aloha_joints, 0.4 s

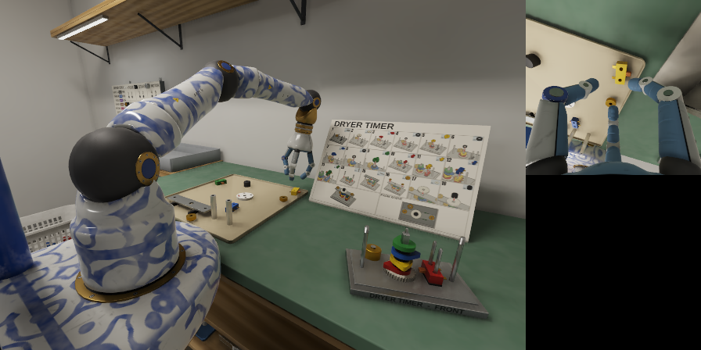R joints -21 62 -53 59 50 86 80, 638 10 78, -10 13 -99, -25 -96 -10, 50, tips 0 -33 147, 29 16 147, -29 16 147. Torso joints 522. Base. Camera -96 -367 320, 79 55 -29, 57 -82 0
[-0.361, 1.080, -0.917, 1.027, 0.877, 1.499, 1.399, 0.35, 0.000, -0.033, 0.147, 0.029, 0.016, 0.147, -0.029, 0.016, 0.147, 0.522, 0.000, 0.000, 0.000]

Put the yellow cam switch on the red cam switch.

[-0.343, 1.119, -0.898, 1.007, 0.900, 1.467, 1.439, 0.35, 0.000, -0.033, 0.147, 0.029, 0.017, 0.147, -0.029, 0.016, 0.147, 0.522, 0.000, 0.000, 0.000]
